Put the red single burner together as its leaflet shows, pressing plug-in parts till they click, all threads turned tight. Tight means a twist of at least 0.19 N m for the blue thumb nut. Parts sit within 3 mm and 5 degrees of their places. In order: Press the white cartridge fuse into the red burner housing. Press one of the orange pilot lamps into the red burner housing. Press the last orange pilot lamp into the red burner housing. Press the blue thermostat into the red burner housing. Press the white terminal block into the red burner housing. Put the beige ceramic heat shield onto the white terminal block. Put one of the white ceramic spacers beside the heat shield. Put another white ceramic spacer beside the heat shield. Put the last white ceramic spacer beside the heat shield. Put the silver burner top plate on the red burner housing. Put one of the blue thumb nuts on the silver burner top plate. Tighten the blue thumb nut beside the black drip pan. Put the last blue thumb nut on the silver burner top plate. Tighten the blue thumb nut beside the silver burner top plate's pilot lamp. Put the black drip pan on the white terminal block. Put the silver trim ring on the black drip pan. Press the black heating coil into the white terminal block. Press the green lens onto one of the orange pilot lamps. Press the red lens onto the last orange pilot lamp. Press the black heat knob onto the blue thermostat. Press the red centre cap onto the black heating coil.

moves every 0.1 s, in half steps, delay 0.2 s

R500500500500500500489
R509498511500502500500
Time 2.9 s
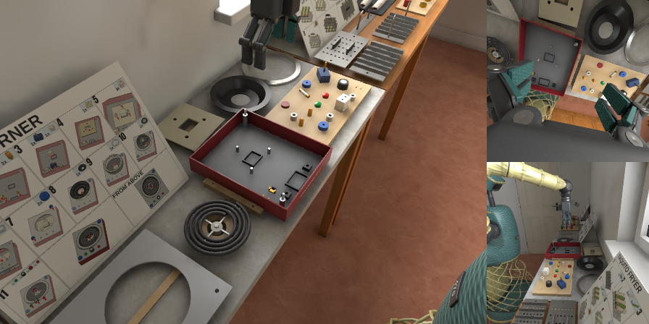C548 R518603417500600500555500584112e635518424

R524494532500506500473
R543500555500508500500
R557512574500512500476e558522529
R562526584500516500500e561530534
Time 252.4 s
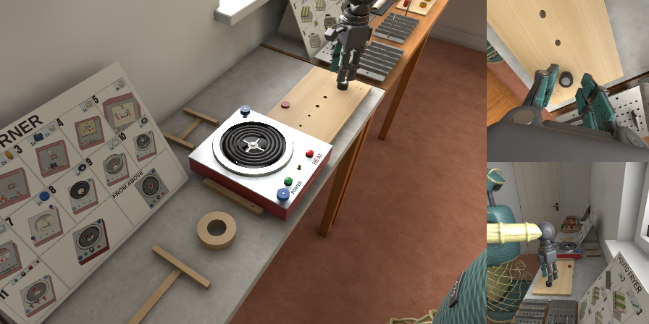C548 R576650472500600500480500598043e694578454

R502524499
R499514498
R499506498
R500504500
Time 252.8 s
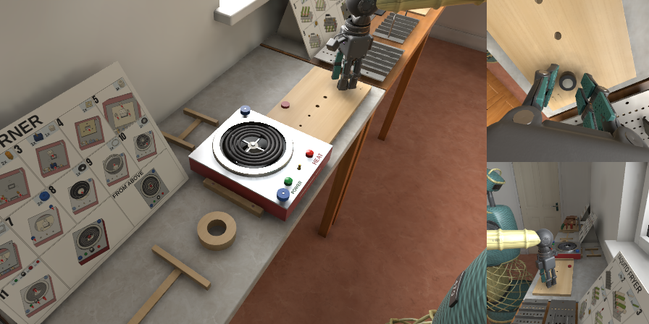C548 R578657472500600500480500598043e696581455

hold
hold
R500498497500502500479
hold
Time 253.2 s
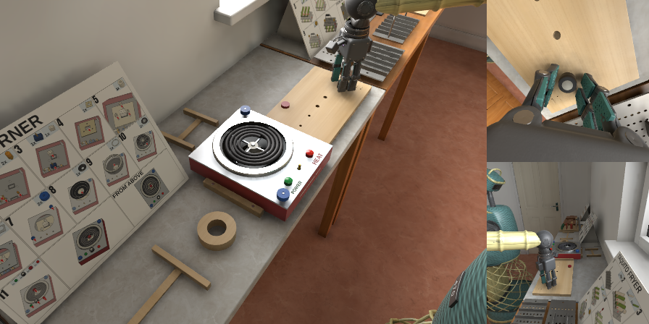C548 R578658472500600500480500598043e695581455

hold
hold
hold
hold
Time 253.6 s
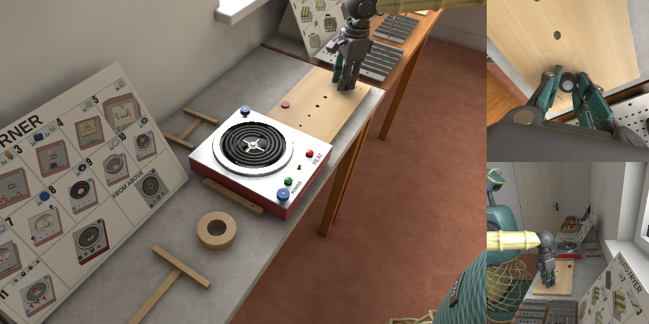C548 R578658472500600500481500598029e696581455

R498472497500502500490e504502499
R497444492500504500500
R489424476500510500500
R480416457500516500500e490478497
R468428436502520499500e477474500
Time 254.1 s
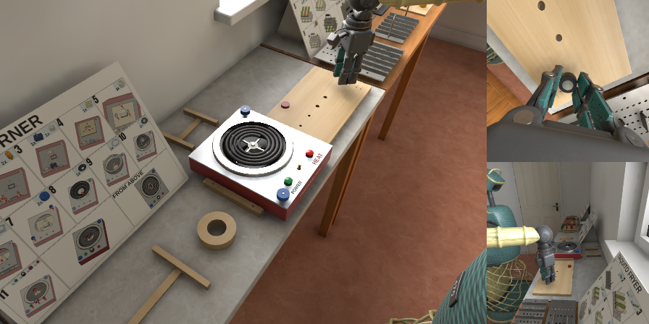C548 R577649470500600500484500599029e696579454

R461452419500522500500e468456497
R455472409500522500500e455442494
R453486403499522498500e448440495
R452494401497524500500e444440493
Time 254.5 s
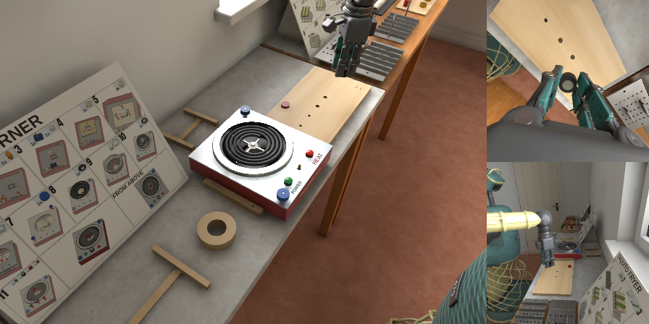C548 R570637457500600501498499600029e692573454

R451496404498526501500e441440490
R453498403498526501500e437440488
R452498401498526501500e432440484
R452498401498526501500e427440481
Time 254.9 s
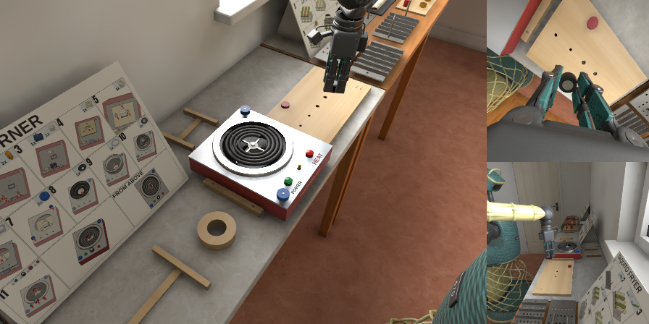C548 R560636437501600501516499599029e680560452

R453498403498524501500e425440477
R453496403498524501500e421442473
R452496401498524501500e418444469
R450498402498522501500e416446463
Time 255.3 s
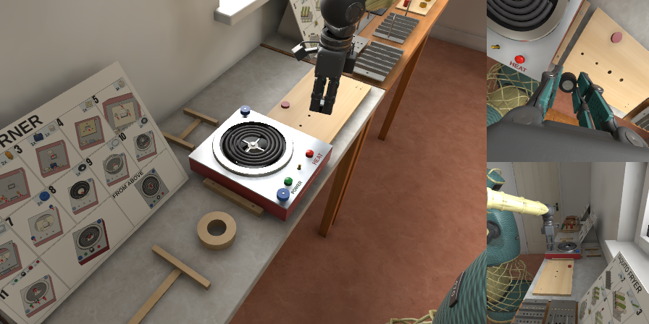C548 R550635416500600501534499594029e664546447

R451500404498522501500e415450462
R456504407498520501500e420456461
R461506419498516501500e426464463
R471508439e444478473
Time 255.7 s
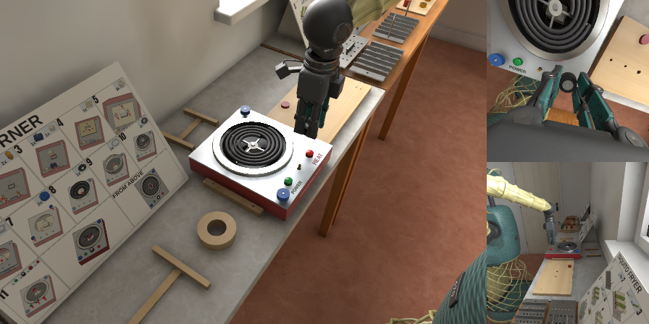C548 R539635393500600501551499586029e641531437

R481510462498504501500e463490485
R490512480
R495510491
R499506496
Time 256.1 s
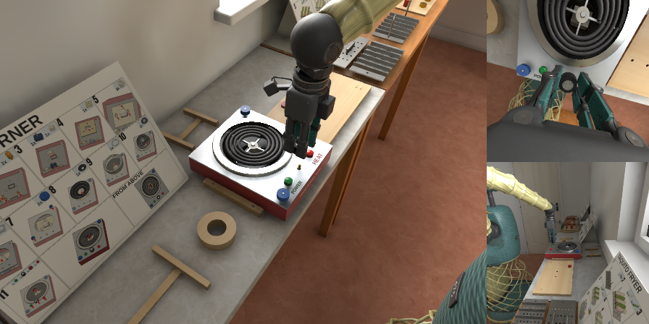C548 R535637384500600501555499584029e632528433

hold
hold
hold
hold
hold
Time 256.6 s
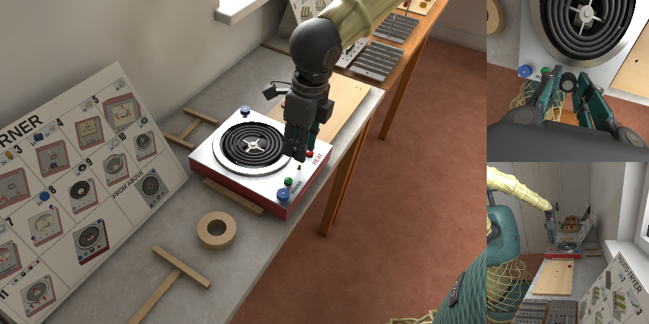C548 R534638383500600500555500584029e631528433

hold
R505512494
R510524490
R511534491
R506534495
R503530498
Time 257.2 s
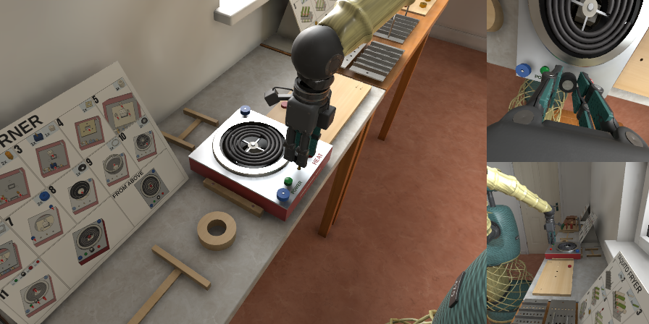C548 R536642382500600500555500584029e630528432

R500524497e488510507
R500520500
R500518500
R500516500
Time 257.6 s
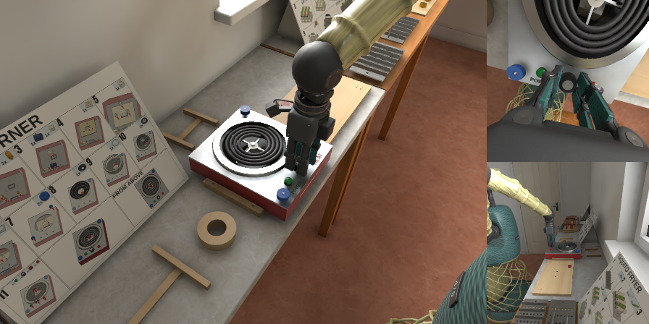C548 R537648381500600500555500584029e627529433

R500520500
hold
hold
R500508500
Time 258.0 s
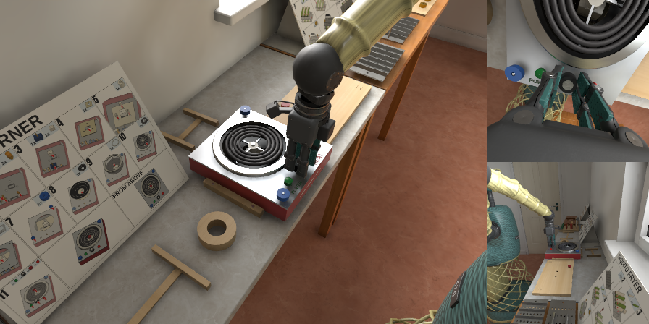C548 R537648381500600500555500584029e627529433

R500498500
R500496500
hold
hold
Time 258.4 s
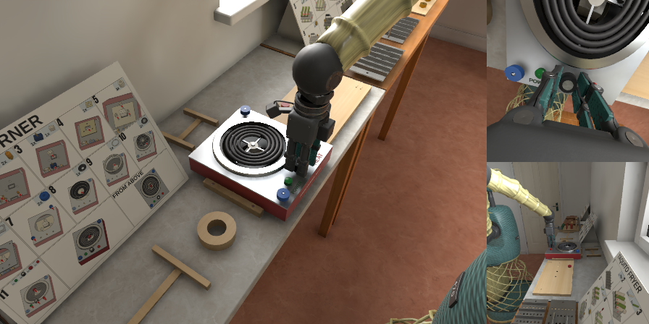C548 R537648381500600500555500584029e627529433

R500500500
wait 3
R500500500500500500510
R500500500500500500507
hold
hold
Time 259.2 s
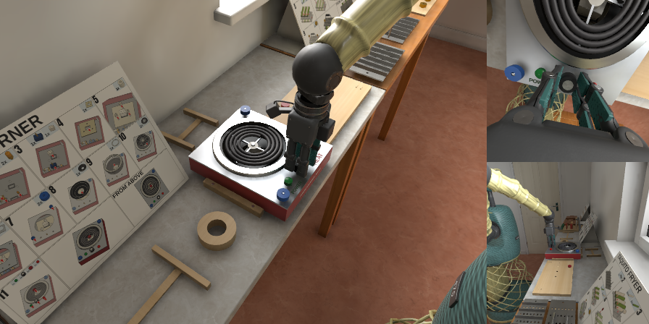C548 R537648381500600500555500584035e627529433

hold
hold
R500470503
R500444513e536494500
R497444545e548508516
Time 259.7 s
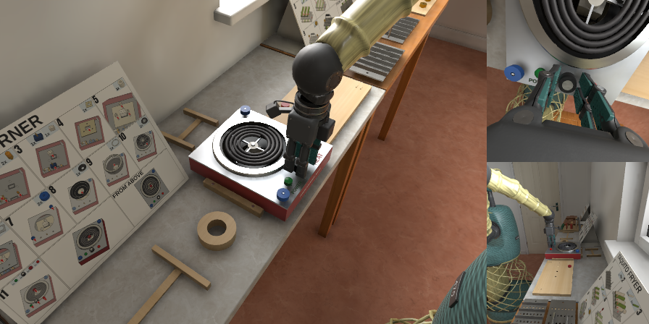C548 R537648382500600500555500584036e627529433

R493464583e550524529
R490482609e546532533
R491492610e539534531
R491498610e532534528
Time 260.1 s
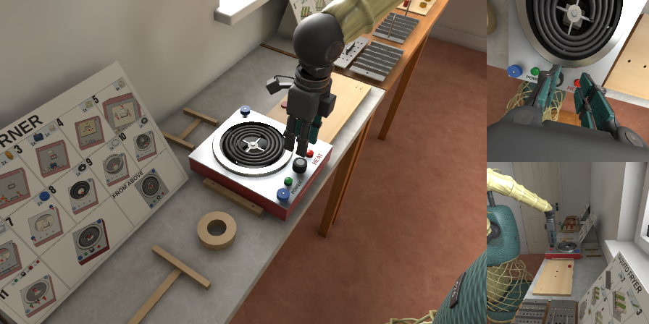C548 R536638391500600500555500584036e637531436

R491500610e528534526
R493502612e524532525
R493502612502502499500e517530522
R491506610e511530521
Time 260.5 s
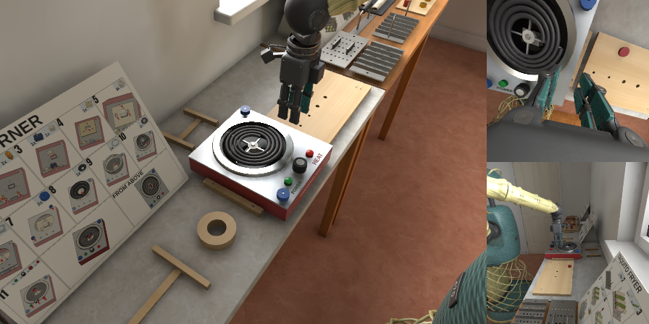C548 R534637418500600499555501584036e646540444

R490516609
R492534597
R494548580
R498548550
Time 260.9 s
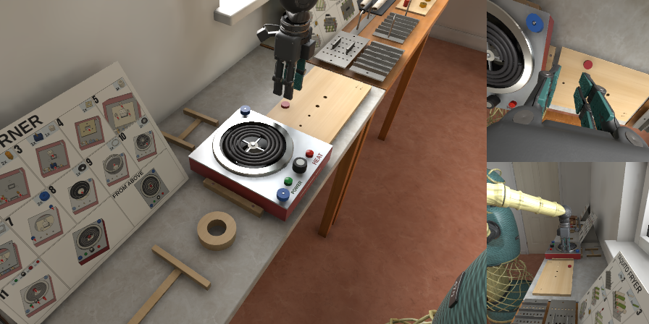C548 R532638439500600499555500583036e647545447

R497538522501500502500e494520512
R499526506e496516508
R500516500e498508504
R499508498
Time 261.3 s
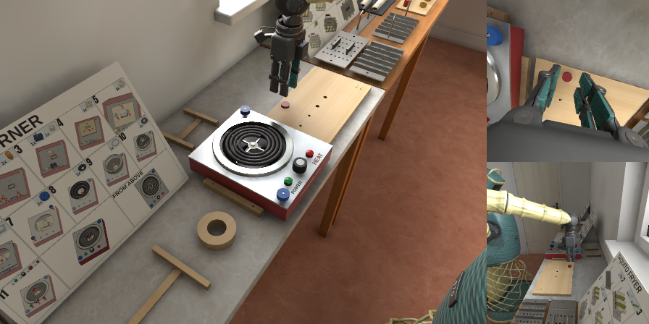C548 R531648451500600499555501583036e645551451

R499502498
hold
hold
hold
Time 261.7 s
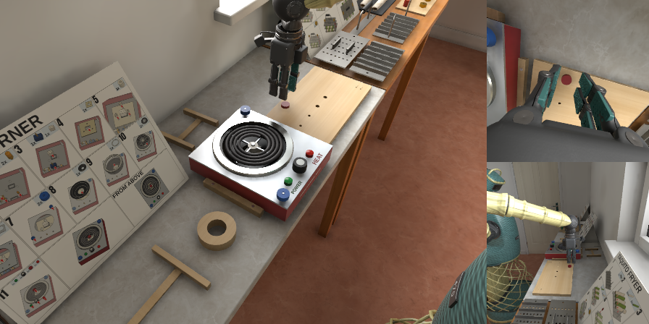C548 R531650451500600500555500583036e645552451

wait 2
R508512494
R514526489
R514534489
R508532494
R503524498
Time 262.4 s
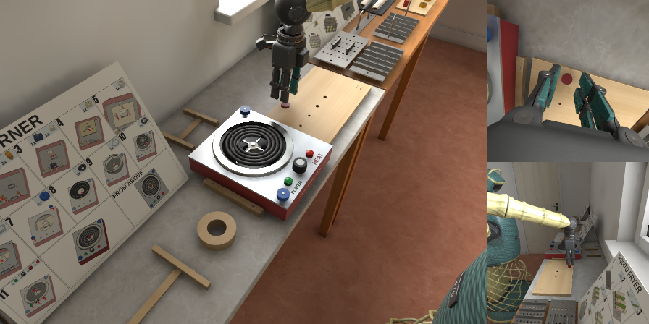C548 R533653450500600500555500583036e646552451

R502516499e496510505
R500508497e498508504
R499504498
hold
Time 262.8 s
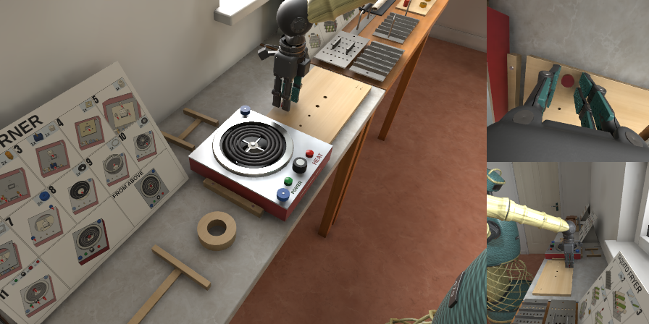C548 R534658449500600500555500583036e645554452

R500500500500500500477
hold
hold
hold
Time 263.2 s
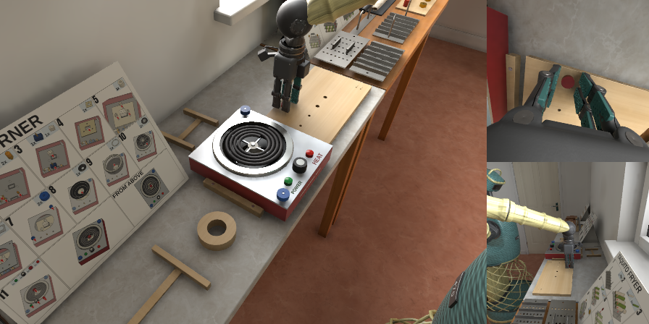C548 R534659449500600500555500583036e645554453

hold
hold
hold
hold
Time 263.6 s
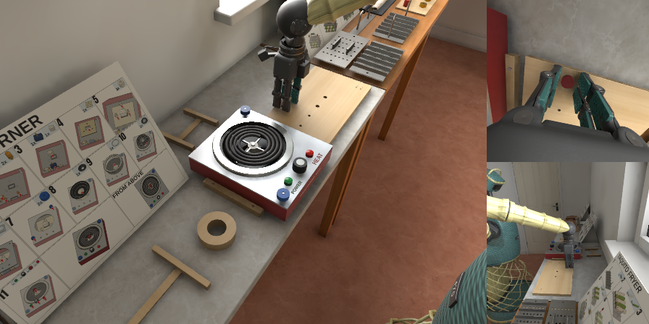C548 R534659449500600500555500583024e645554453

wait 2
R499472496500500500490
R495442491
R488418474e505468484
R479412456502498499500e494464479
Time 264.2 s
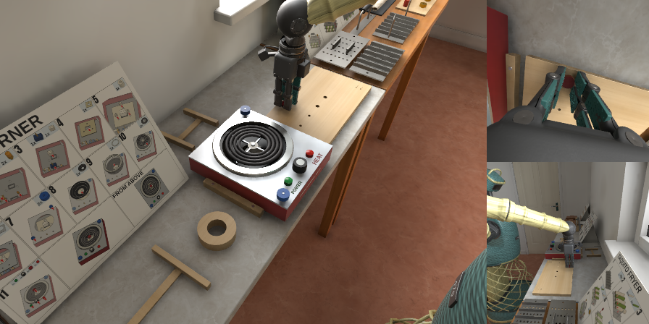C548 R534657449500600500555500583020e646553452

R467426437e475460474
R458448419e455460471
R451470407e442462471
R450484402e437466470
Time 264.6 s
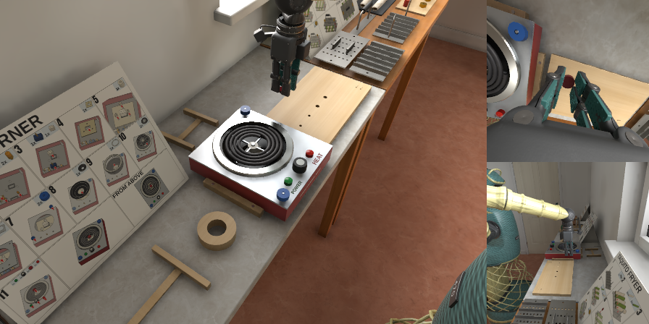C548 R530640441500600500555500584020e644546448

R448492403e433472468
R448494403e432474467
R451498407e432478467
R456502413e437482468
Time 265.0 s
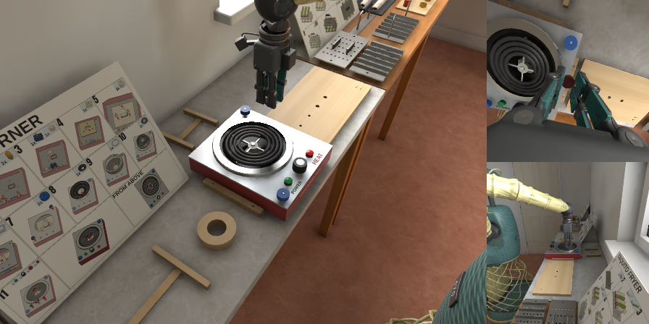C548 R519636420501600501555499584020e631538441

R466506436e452490477
R479510460e467496487
R490510480e484502495
R495510491
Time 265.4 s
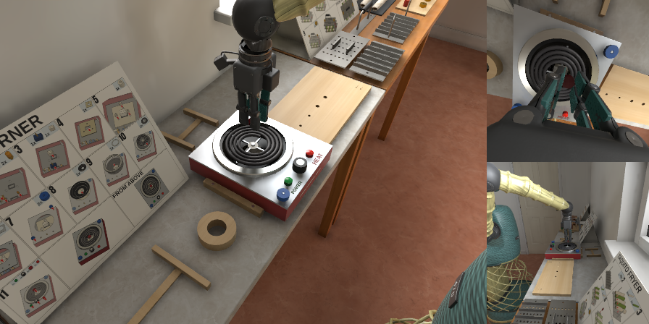C548 R510636403501600501555499584020e617533434

hold
hold
hold
hold
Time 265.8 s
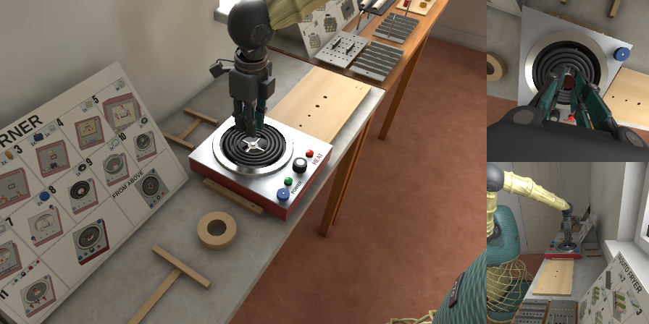C548 R508638400500600500555500584020e615534433

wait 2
R506512495
R513526490
R511532491
R508530497
R504526499e493510508
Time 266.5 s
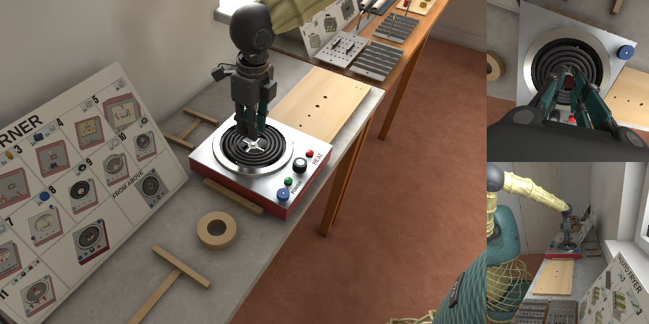C548 R510641399500600500555500584020e614534433

R502520499e493510508
R500512500
R500506500500500500510
R499502498500500500507
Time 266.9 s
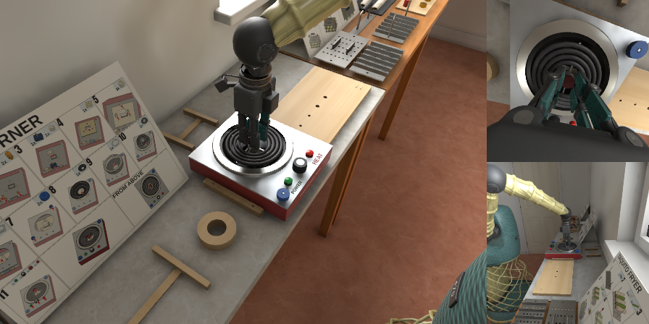C548 R511646399500600500555500584020e613536434

hold
hold
R500500500
hold
